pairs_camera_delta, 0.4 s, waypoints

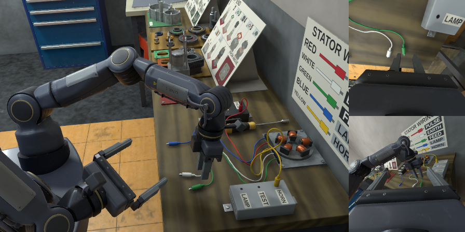R -68 103 695, 68 -39 62, 67 68 -31, 110. L 81 156 904, -10 87 49, 20 50 -84, 32. Camera 737, -4 -81 -58

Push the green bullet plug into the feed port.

R: position x=+0 y=+0 z=+0 rotation rx=+0.0 ry=+0.0 rz=-0.1 | L: position x=-13 y=+30 z=+25 rotation rx=-1.4 ry=-17.2 rz=+13.9
